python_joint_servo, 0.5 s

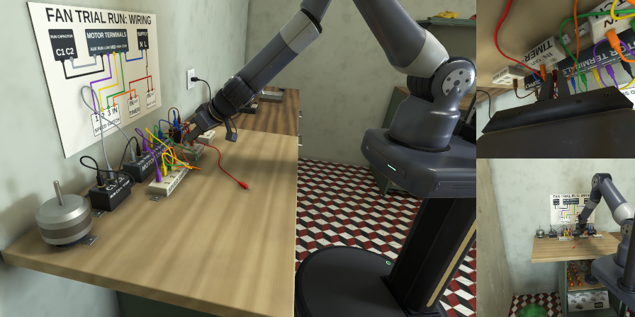R joints 5 60 77 -81 21 104, 688 -129 73, 56 -40 -73, 58 81 0, 10. Torso joints 542. Base. Camera 649 649 388, -12 -89 -44, -99 10 6
arm.servo_j([0.079, 1.050, 1.352, -1.409, 0.369, 1.811])
arm.gripper.move(0.010)
torso.move(0.542)
base.move(0.000, 0.000, 0.000)

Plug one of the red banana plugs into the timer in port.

arm.servo_j([0.079, 1.092, 1.329, -1.460, 0.367, 1.866])
arm.gripper.move(0.005)
